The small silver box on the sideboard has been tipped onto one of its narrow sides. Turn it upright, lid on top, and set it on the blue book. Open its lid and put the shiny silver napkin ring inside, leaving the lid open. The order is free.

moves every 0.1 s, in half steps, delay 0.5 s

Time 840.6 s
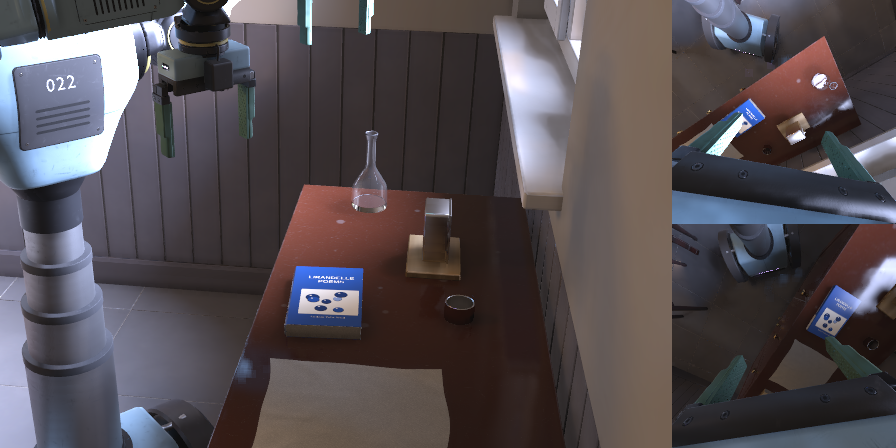C526 R458614541500600500578500563110e388570517 L500595618501600500578500563110e481561688

hold
L509504494495498493500
L524510486489494482500
L545516476480490467500
L562520467472488452500
L571518464470492442500
L573512464471498438500
L569506462473506438500
L565500463477514437500
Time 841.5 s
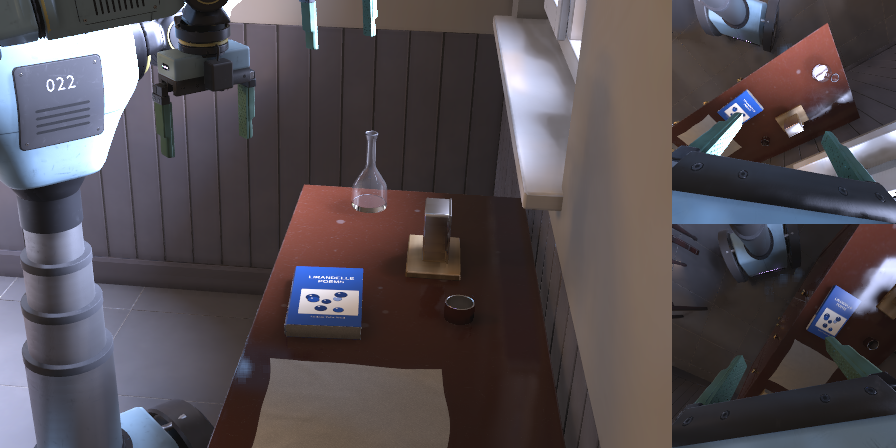C526 R458614541500600500578500563110e388570517 L506597615515599492575494566110e482564690

L557496462481520436500
L548492462486528438500
L540492461492534440500
L533494464499538443500
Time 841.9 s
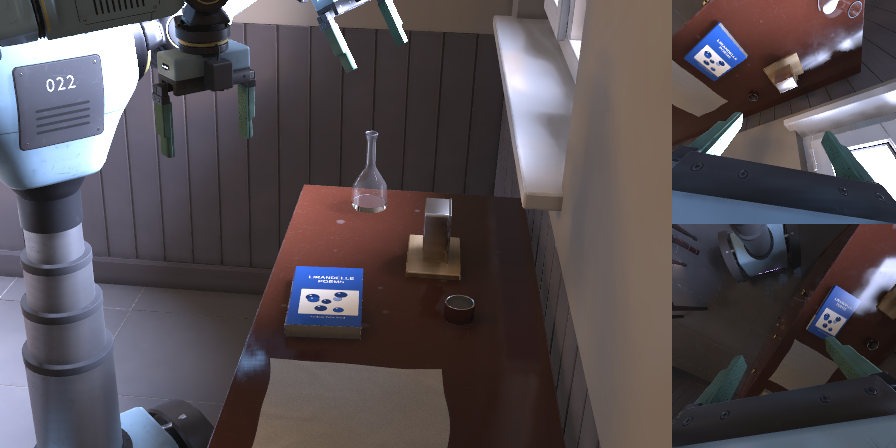C526 R458614541500600500578500563110e388570517 L521600608555579473567478571110e485576695

L522500464504544449500
L516504463508548452500
L511510466515552457500
L505516467520554462500
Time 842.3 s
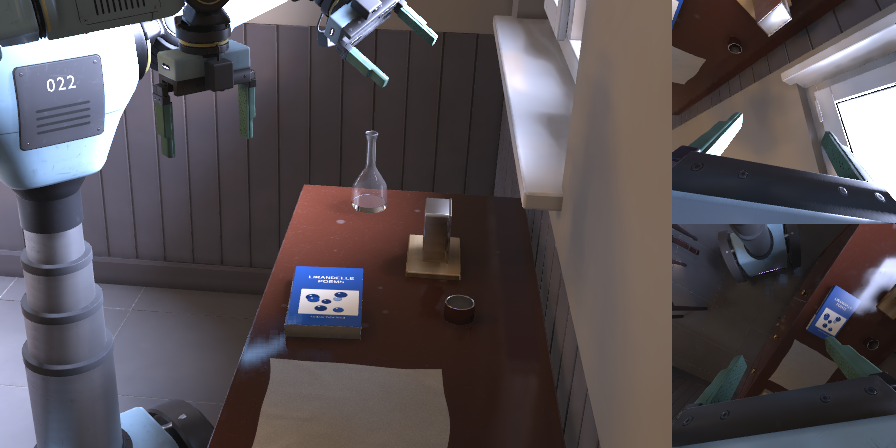C526 R458614541500600500578500563110e388570517 L532598600576544452565455561110e484584700

L499522472525554467500
L496530476528554471500
L495536481533554476500
L494542487536554482500
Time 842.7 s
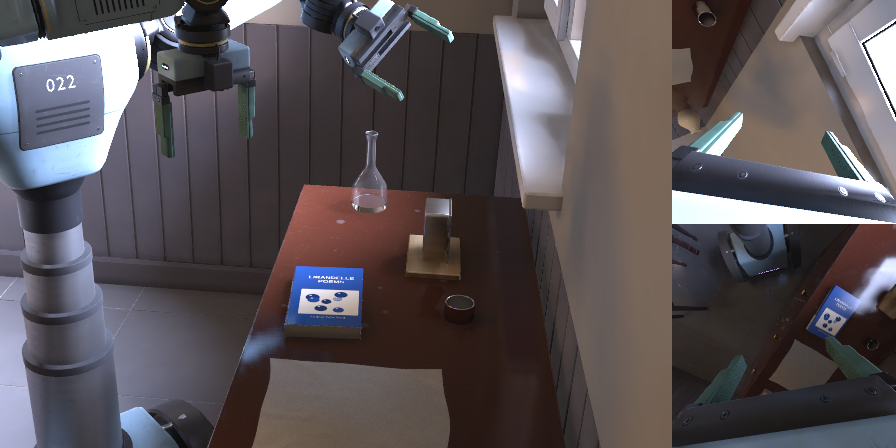C526 R458614541500600500578500563110e388570517 L536599592566521428561429535110e480583703

L492548491540552487500
L491554497545550490500
L491560506548548494500
L494564511550546498500
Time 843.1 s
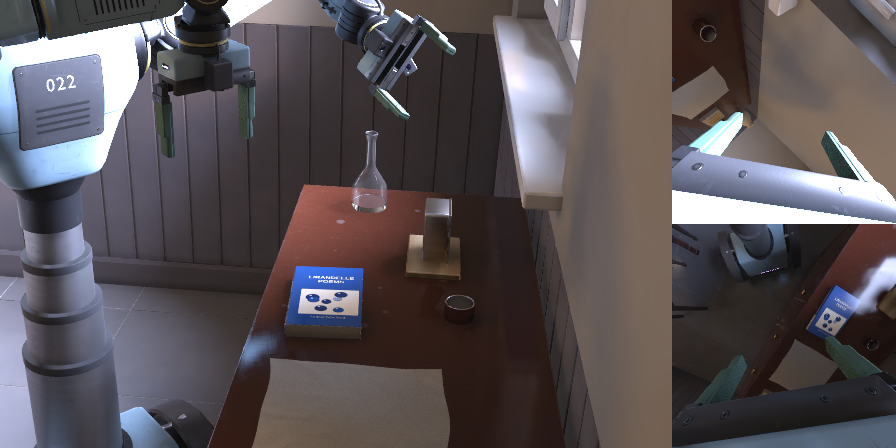C526 R458614541500600500578501563110e388570517 L536605586539527412549413495110e480573698

L497568519553542499500
L498572525555540501500e529484406
L499572531555538503500e533506419
L504574536558534505500e536520425
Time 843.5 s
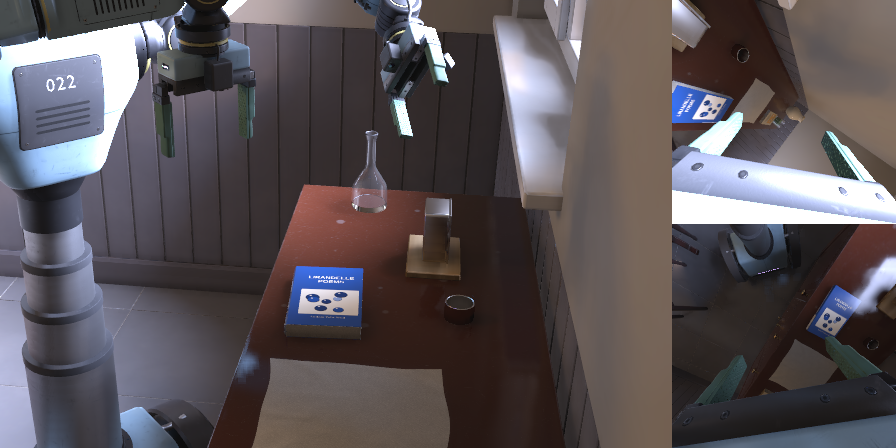C526 R458614541500600500578501563110e388570517 L534617585508554416531419450110e483556680

L507574539561530504500e536528425
L509572541561526504500e536536423
L510562539555522503500e531538432
L509546531543516503500e524534447
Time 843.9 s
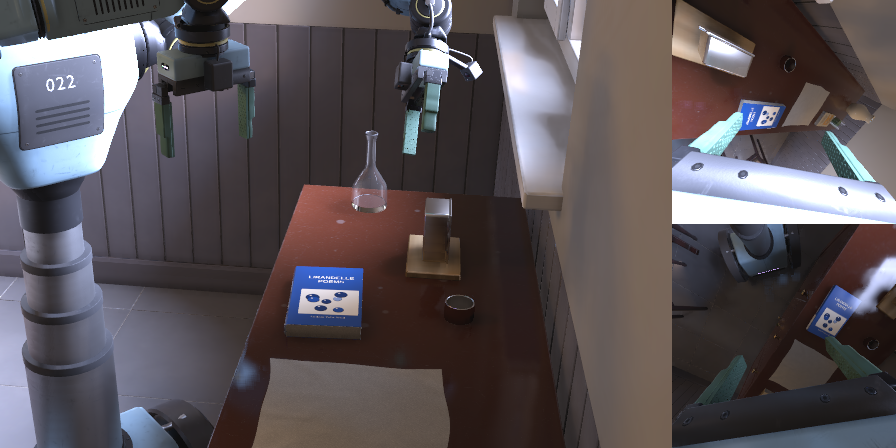C526 R458614541500600500578500563110e388570517 L533632589486583446509447416110e489552659

L505526519525508502500e513522467
L501510508510502500500e504508487
hold
hold
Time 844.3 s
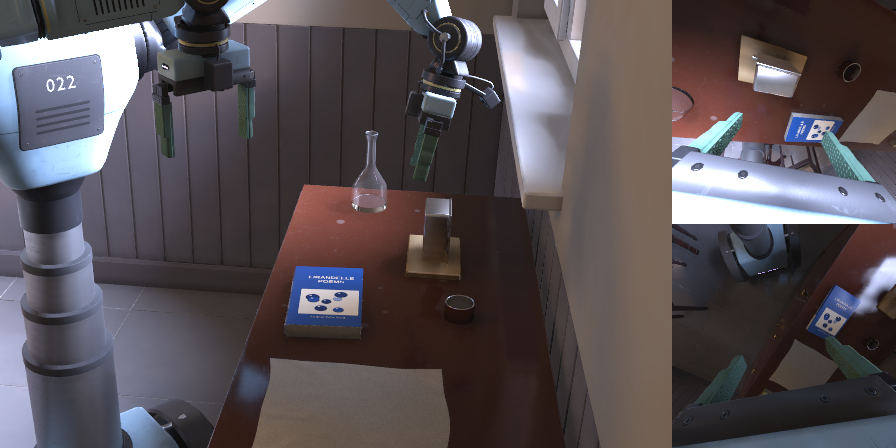C526 R458614541500600500578500563110e388570517 L535647597477597491491489401110e497559644

L502502500498500500484
L508510497
L513520496e512524500
L523534494e523542502
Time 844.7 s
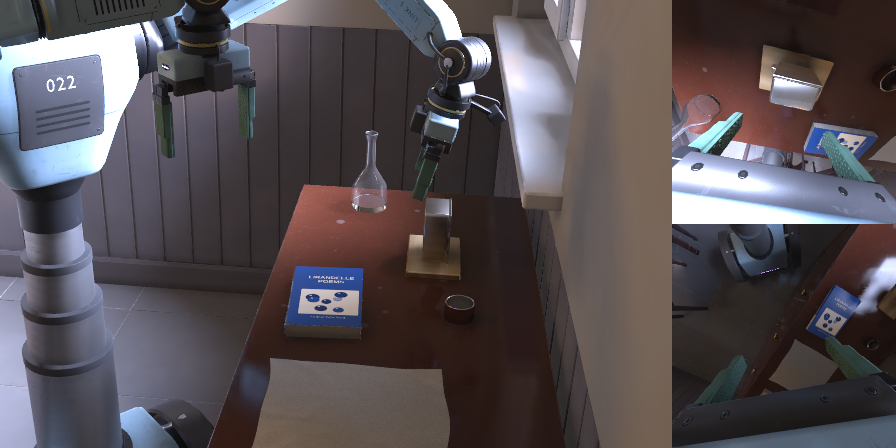C526 R458613541500600500578500563110e388570517 L536651600476597503488500401110e498562639

L527546493e527554502
L524548496e522548496
L514546498500500498500
L506540497
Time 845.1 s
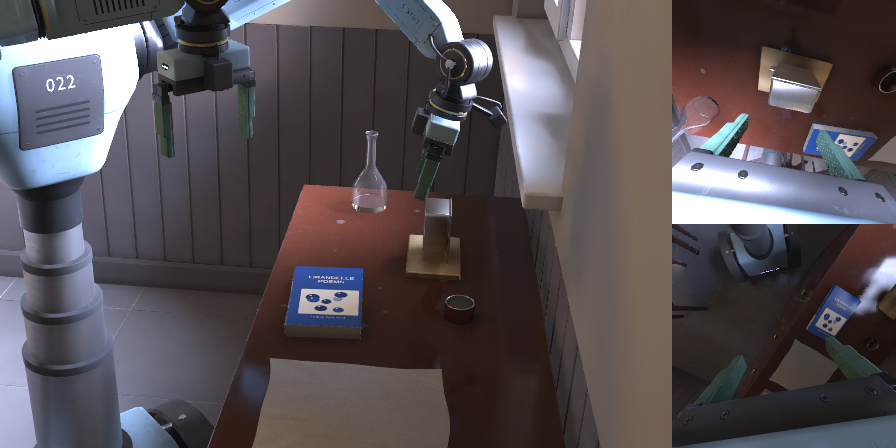C526 R458614541500600500578500563110e388570517 L537653599476597503488500401094e500564639

L502534498
L500526500
L500518500
hold
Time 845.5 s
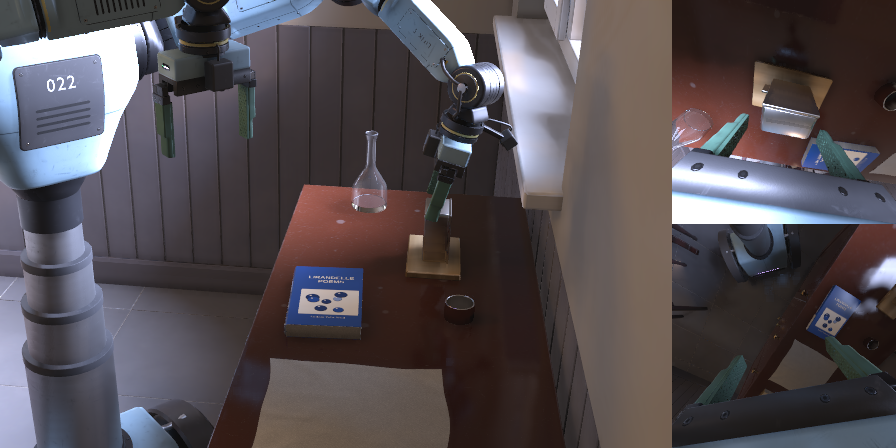C526 R458614541500600500578501563110e388570517 L542663598476597503488500401094e504574638

hold
L500500500500500500460
L500500502500500500460
L500500500500500500463
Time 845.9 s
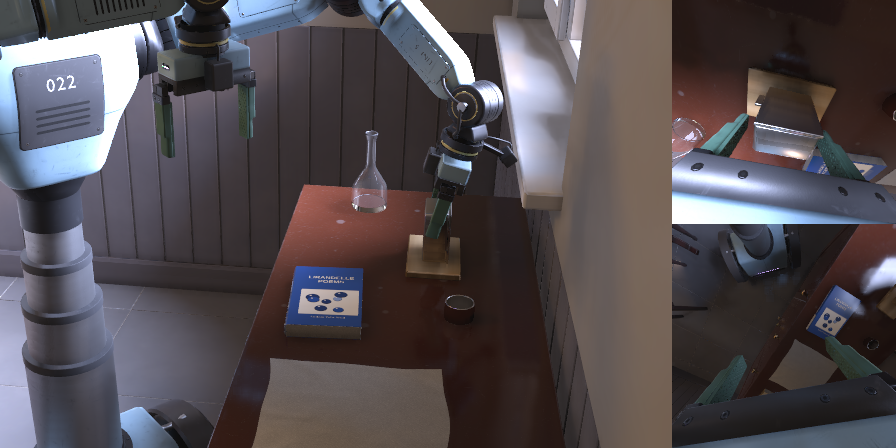C526 R458614541500600500578500563110e388570517 L542669598476597502488499401094e505577637

L500500500
hold
hold
L498492500
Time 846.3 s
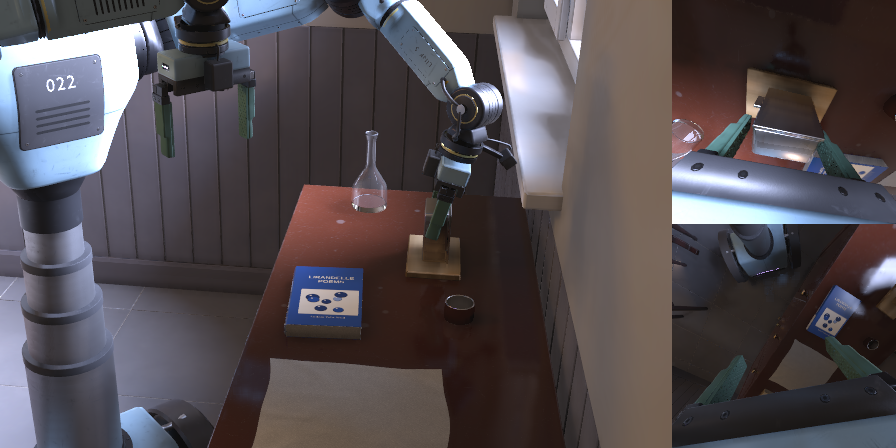C526 R458614541500600500578500563110e388570517 L542669598476597502488499401073e505578637

L494484501502500500500
L490472500502502498500
L483462497499508496500
L481460493498516488500e486462525
L480466489497524482500e483462533
L477474486492534477500e481460532
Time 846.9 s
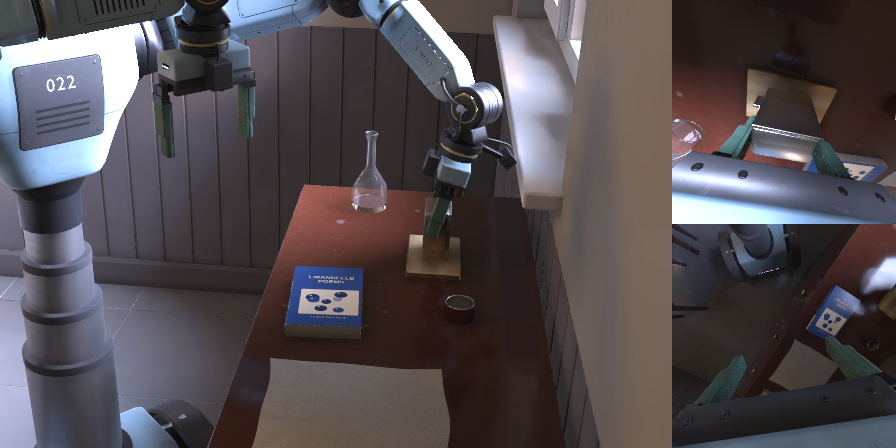C526 R458614541500600500578501563110e388570517 L542668598476597502488500401070e505576637

L477480482489540473500e482466535
L478484479487542472500e485476543
R500500500502500500500 L478484477485542472500e485478541
R502504502504504501500 L478482477484542474500
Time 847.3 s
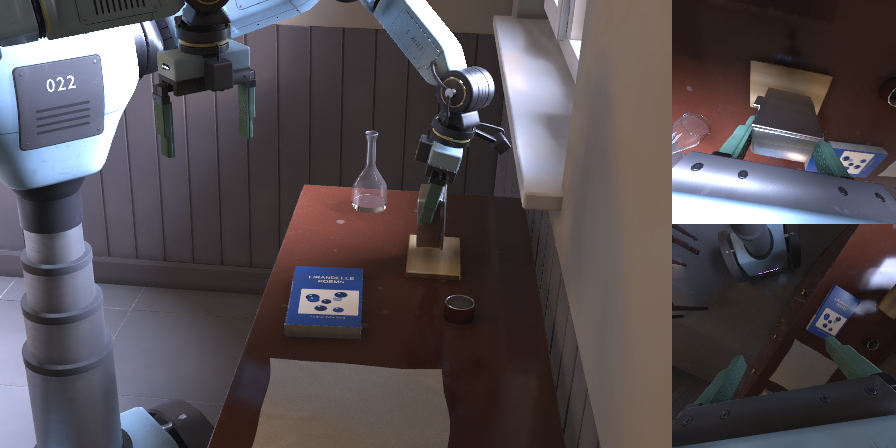C526 R458614541500600500578501563110e388570517 L539661597483598504479500402070e502568642

R502508502509510505500 L476482476482542475500
R505514505516518512500 L476482476478542477500
R507518507523526516500 L474482476476542478500
R510524511529532517500 L471482474474544480500
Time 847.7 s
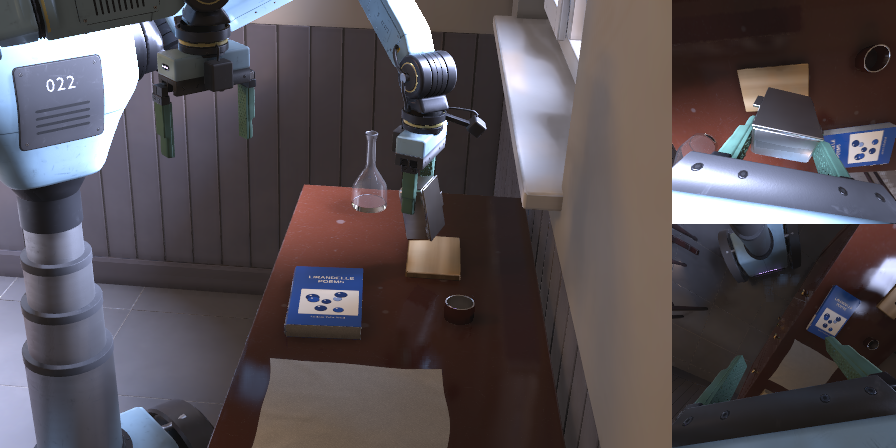C526 R458614541500600500578500563110e388570517 L534657593504600498452500412070e498562650

R512526510535536516500 L469482473473544482500
R514526512537538516500 L469480473471542485500
R516524513539538514500 L469480473471542486500
R518524513540538510500 L467480473470542489500
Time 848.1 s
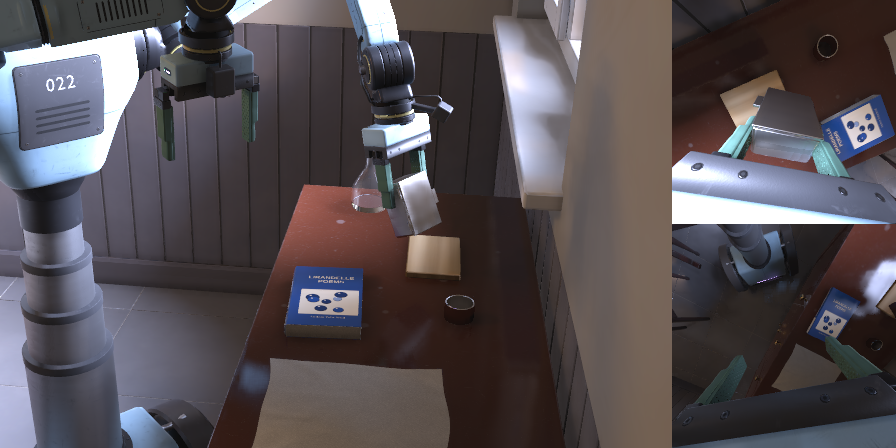C526 R459616542494599510584500555110e391574518 L529653588519596479426500432070e494558659

R520524509540540508500 L465480475468542491500
R522524509541538505500 L464480476467542495500
R522522511541538501500 L464480476467542497500
R524522510540538497500 L461480474467542499500
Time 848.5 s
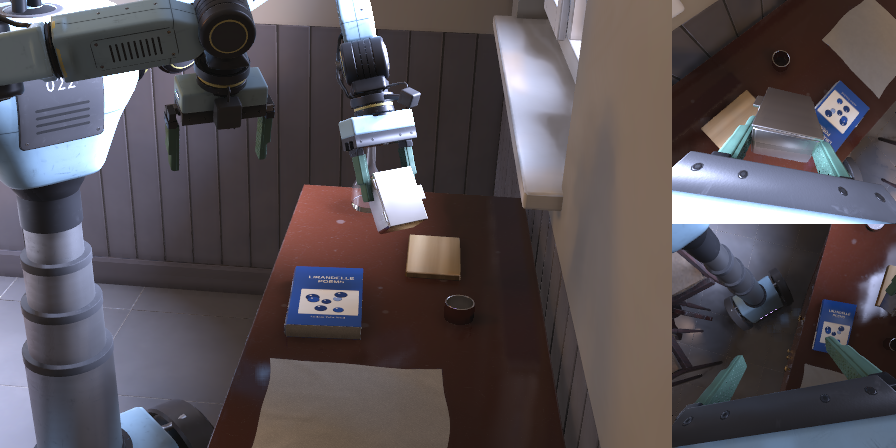C526 R462621544488592537595500530110e394584517 L522649583520586453408500460070e494564671

R523520506541540493500 L459478474467544499500
R525520504541540491500 L458476477468544501500
R525518506541538489500 L460476478468544505500
R526512510538536486500e453560473 L460476480467544510500
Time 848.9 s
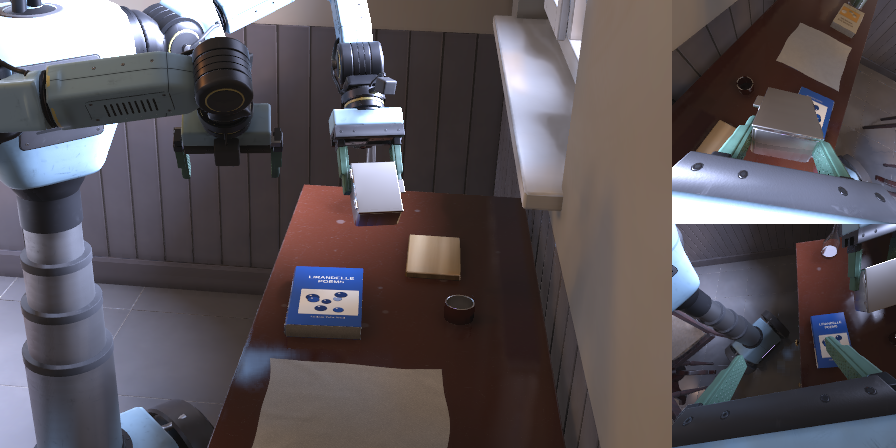C526 R467626546499575566600500501110e391595510 L515644578506571430400499490070e495585687

R526508512536536484500e454560479 L461476482467542511500
R524502512532534485500 L463476486471538511500
R520496513526530486500 L468480489477532510500
R514494510518520489500 L479484493483524509500
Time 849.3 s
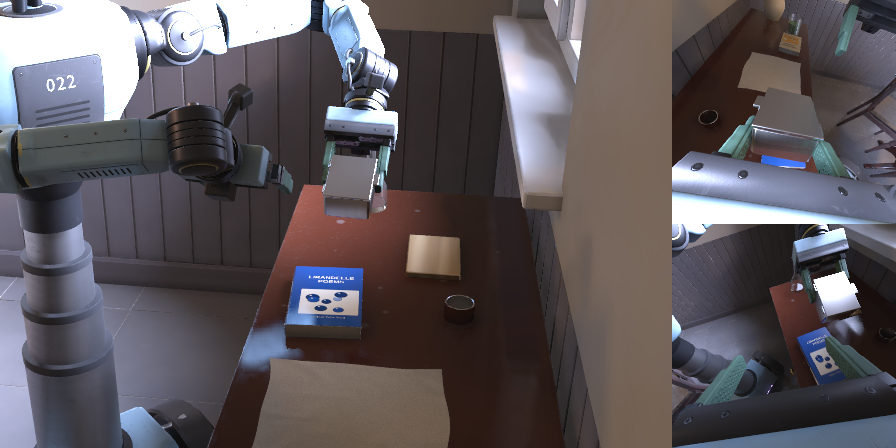C526 R472631548525552582596500471110e382610503 L506640573480553417403499523070e496601689

R509496507511512492500 L487490496489516508500
R504498501505506495500 L494496499
hold
R500500500
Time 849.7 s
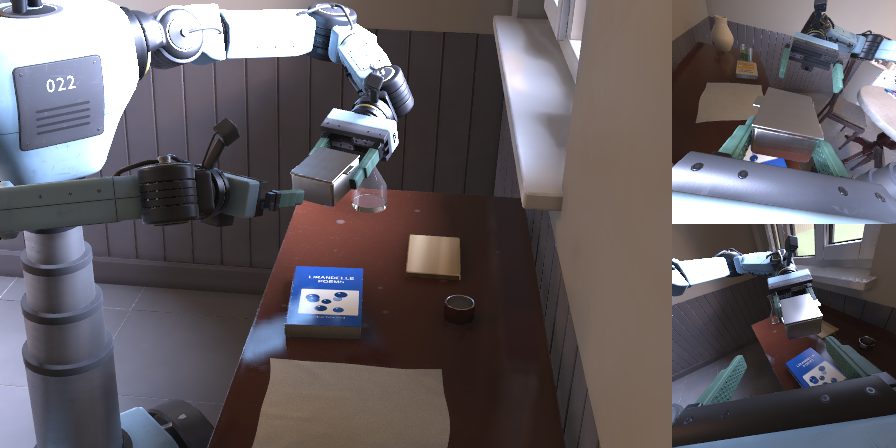C526 R477632551551526582585500447110e374622500 L498635570452531418414500551070e498616683

hold
hold
hold
R504502510
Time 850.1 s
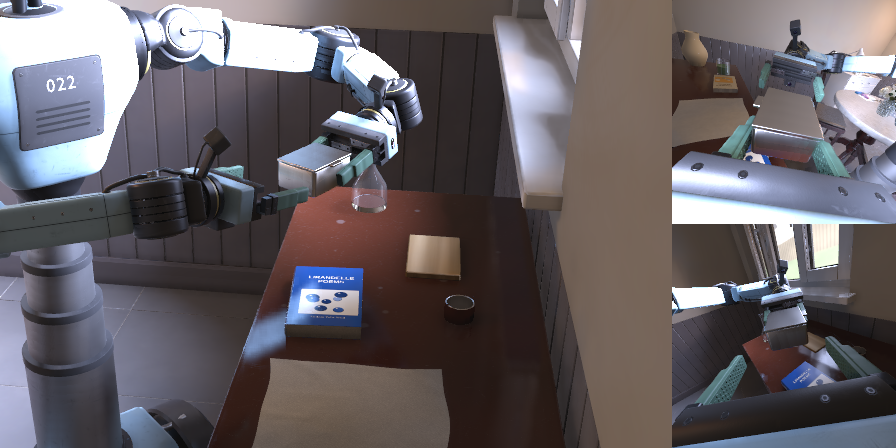C526 R479631552559517579580500441110e372626500 L496633569442524422419500559070e499620681

R510506523
R516510538
R522512547502502500500
R524512549
